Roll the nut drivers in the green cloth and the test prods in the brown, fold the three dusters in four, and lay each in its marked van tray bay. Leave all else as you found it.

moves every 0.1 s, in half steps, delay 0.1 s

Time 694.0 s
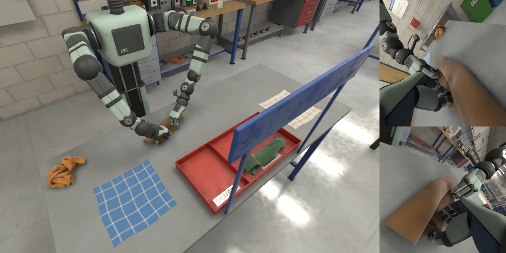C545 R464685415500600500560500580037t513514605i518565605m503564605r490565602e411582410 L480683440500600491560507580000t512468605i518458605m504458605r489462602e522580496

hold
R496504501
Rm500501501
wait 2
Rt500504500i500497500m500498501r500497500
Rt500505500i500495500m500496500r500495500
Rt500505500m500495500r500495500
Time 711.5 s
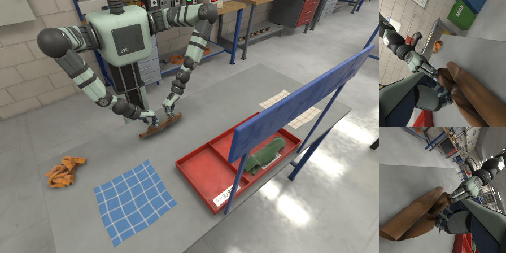C545 R453665421520597489573493568000t512540604i518551605m504550605r489546602e394559407 L475665441509597479575507565000t512468605i518458606m504458605r489462602e521565497

R487500517494500496500 L487500517494500496500
R486502515494500496500 L487502517494500496500
R486504515494500496500 L486504515494500496500
R486504515496500495500 L488504514494500496500
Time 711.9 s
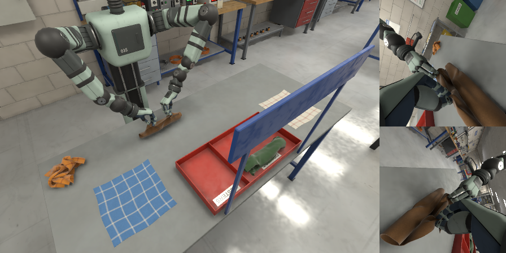C545 R450666424523596484573493568000t512540604i518551605m504550605r489546602e392559407 L472666444512596475576507565000t512468605i518458606m504458605r489462602e521567497

R486504515496500495500 L488502514496502495500
R488504514494500496500 L488502514496500495500
R487504517494500496500 L486504515494500496500
R487504517494500496500 L487504517494500496500
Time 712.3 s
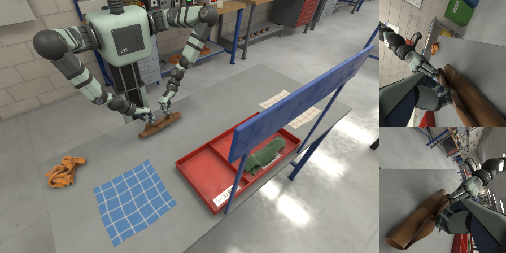C545 R448667426526595482573493568000t512540604i518551605m504550605r489546602e391560406 L470667446515595472576507565000t512468605i518458606m504458605r489462602e521568497

R487506517494500496500 L487508517494500496500
R486510515494500496500 L486512515494500494500
R486514515494500496500 L487514517494500494500
R487514517494500496500 L487512517494500496500
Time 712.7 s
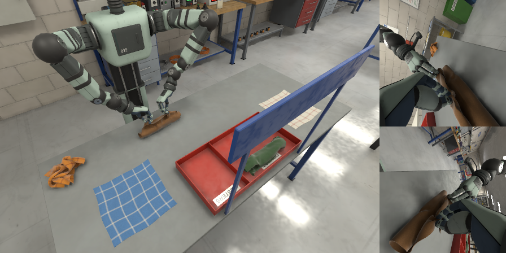C545 R445669430530593477573494568000t512540604i518551605m504550605r489546602e390564405 L467669449519592467577507564000t512468605i518458606m504458605r489462602e522573496

R487512517494500494500 L488512514494500496500
R486514515494500494500 L486514515494500496500
R487516513494500496500 L488516514494500496500
R491516511497500497500 L492516513
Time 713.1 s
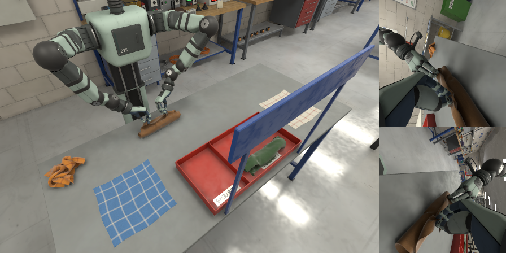C545 R442672433534590473573493568000t512540604i518551605m504550605r489546602e388570403 L464672452523590464577507564000t512468605i518458606m504458605r489462602e522580496

R491516511497500497500 L493516511497500497500
R493516511497500497500 L492516509495500497500
R491518511497500497500 L490518509495500497500
R493516511497500497500 L493518511497500497500
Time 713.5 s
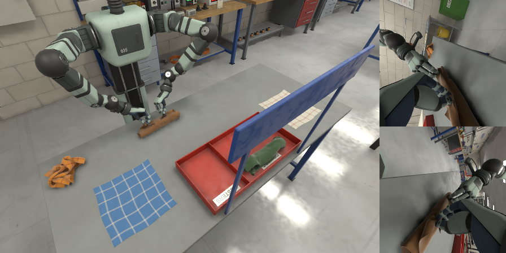C545 R441676435536589471572493569000t512540604i518551605m504550605r489546602e387576402 L463676454524589461577507564000t512468605i518458606m504458605r489462602e522588496

R494516506 L494516508e502528508
R497516503 L497514505e502522508
R499514504 L499514503e498516501
R499514504 L499516503e494516496
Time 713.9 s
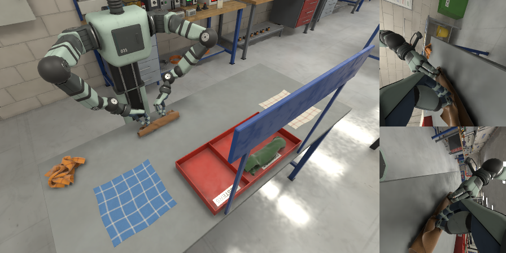C545 R440679435536588470572493569000t512540604i518551605m504550605r489546602e387579401 L462679455525588460577506563000t512468605i518458606m504458605r489462602e523592497

R497516503 L499516503
R499514503 L499514503
R499508503 L497508503
hold
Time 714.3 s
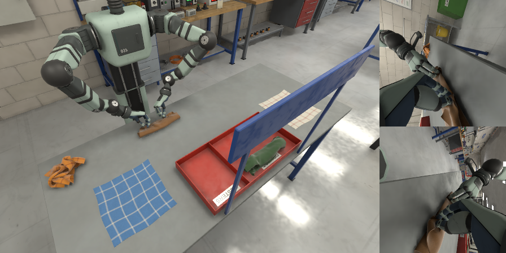C545 R440683436536588470572493569000t512540604i518551605m504550605r489545602e387583401 L462683455525588460577506564000t512468605i518458606m504458605r489462602e522595497

hold
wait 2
L500500500
hold
hold
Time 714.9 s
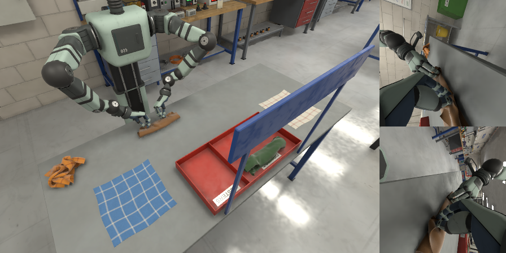C545 R440683436536588470572493569000t512540604i518551605m504550605r489545602e387583401 L462683455525588460577506563000t512468605i518458606m504458605r489462602e522595497

L501498502
hold
hold
hold
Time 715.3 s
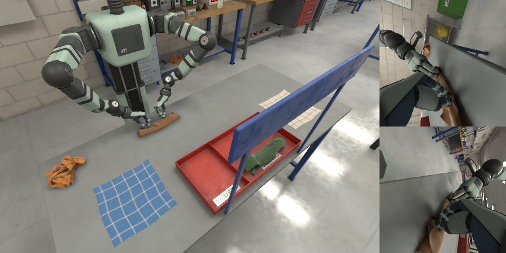C545 R440683436536588470572493569000t512540604i518551605m504550605r489545602e387583401 L462683455525588460577506563000t512468605i518458606m504458605r489462602e522595497

Rt503521489i499488495m500493497r500502500 Lt504473487i498516492m500505497r500497500
Rt501503497i499498499m500501499r500508500 Lt502490495i499501498m499495500r499491501
Rt500483501i499509500m500510500r500514500 Lt501509499i500485500m499487500r499480501
Rt501479501i500512500m500512500r500516500 Lt501517500i500481500m499483501r500478500
Rt500475501i500513501m500513501 Lt500521501i500483500m500485501r500483499
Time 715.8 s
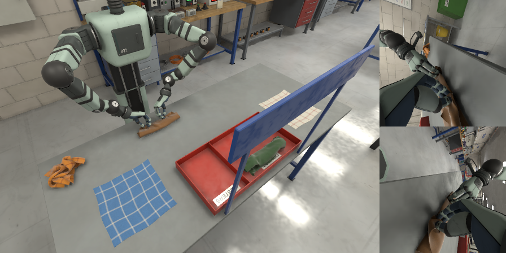C545 R440683436536588470572493569016t513529604i517557605m504558605r489558602e387583401 L462683455525588460577506563014t513473604i518447605m503447605r489445603e522595497

Rt500485500i500507500m500506500 Lt500513501i500489500m500489501r501491499
Rt500493500i500502500 Lt500505500
Rt500499500 Li500498500
Lm500499500
